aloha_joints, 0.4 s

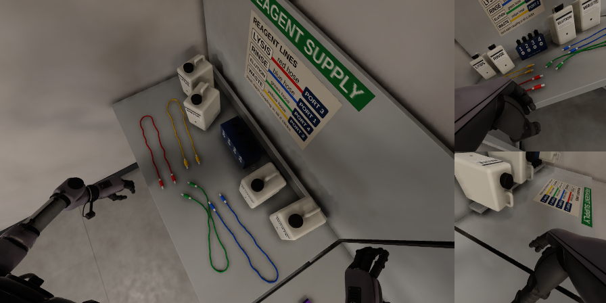R joints -60 8 138 -69 -30 -1, 239 -369 1229, 42 -84 -33, 88 47 -9, 96, tips 15 -12 123, 26 105 124, 5 106 125, -16 106 122, -40 102 103. L joints -27 47 78 108 -39 -76, 241 480 912, -1 -17 -99, -88 47 -7, 23, tips 15 -28 125, 22 -66 126, 5 -66 125, -11 -40 66, -27 -38 60. Torso joints 727. Base. Head 18 68. Camera 214 18 1815, 36 12 -93, 31 -95 0
[-0.475, 0.825, 1.359, 1.881, -0.676, -1.326, 0.24, 0.015, -0.028, 0.125, 0.022, -0.066, 0.126, 0.005, -0.066, 0.125, -0.011, -0.040, 0.066, -0.027, -0.038, 0.060, -1.047, 0.138, 2.411, -1.209, -0.523, -0.014, 1.00, 0.015, -0.012, 0.123, 0.026, 0.105, 0.124, 0.005, 0.106, 0.125, -0.016, 0.106, 0.122, -0.040, 0.102, 0.103, 0.727, 0.000, 0.000, 0.000, 0.316, 1.185]

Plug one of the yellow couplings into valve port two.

[-0.475, 0.824, 1.361, 1.878, -0.677, -1.323, 0.24, 0.015, -0.027, 0.125, 0.022, -0.066, 0.126, 0.005, -0.066, 0.125, -0.011, -0.040, 0.066, -0.027, -0.038, 0.060, -1.046, 0.138, 2.412, -1.207, -0.526, -0.016, 1.00, 0.015, -0.012, 0.123, 0.026, 0.105, 0.124, 0.005, 0.106, 0.125, -0.016, 0.106, 0.122, -0.040, 0.102, 0.103, 0.727, 0.063, -0.034, -0.225, 0.315, 1.185]
